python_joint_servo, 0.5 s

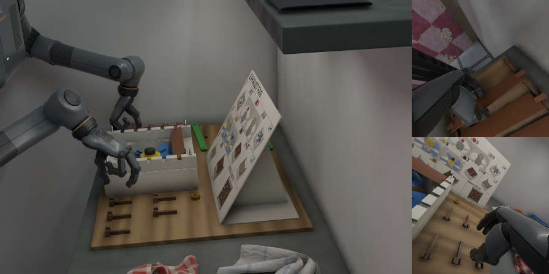R joints -9 38 -57 131 -25 -86 79, 355 -124 122, 1 -1 -100, 96 -28 1, 45, tips 17 16 123, 26 77 125, 6 77 124, -13 41 66. L joints -11 56 -20 114 53 -90 -150, 367 391 51, 42 2 -91, 91 5 42, 28, tips 17 -25 123, 26 -69 124, 6 -71 125, -14 -42 57. Torso joints 788. Base. Camera 496 -1497 741, 5 93 -36, 100 -8 -5
right.servo_j([-0.152, 0.670, -0.994, 2.279, -0.430, -1.495, 1.371])
right.gripper.move(0.045)
right.move_thumb(0.017, 0.016, 0.123)
right.move_index(0.026, 0.077, 0.125)
right.move_middle(0.006, 0.077, 0.124)
right.move_ring(-0.013, 0.041, 0.066)
left.servo_j([-0.185, 0.982, -0.344, 1.988, 0.929, -1.566, -2.613])
left.gripper.move(0.028)
left.move_thumb(0.017, -0.025, 0.123)
left.move_index(0.026, -0.069, 0.124)
left.move_middle(0.006, -0.071, 0.125)
left.move_ring(-0.014, -0.042, 0.057)
torso.move(0.788)
base.move(0.000, 0.000, 0.000)

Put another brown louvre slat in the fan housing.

right.servo_j([-0.151, 0.670, -0.993, 2.279, -0.428, -1.495, 1.370])
right.move_index(0.027, 0.078, 0.124)
left.servo_j([-0.209, 1.126, -0.165, 2.228, 1.138, -1.723, -2.489])
left.gripper.move(0.013)
left.move_thumb(0.017, -0.031, 0.122)
left.move_index(0.026, -0.066, 0.123)
left.move_middle(0.006, -0.065, 0.123)
left.move_ring(-0.013, -0.042, 0.057)
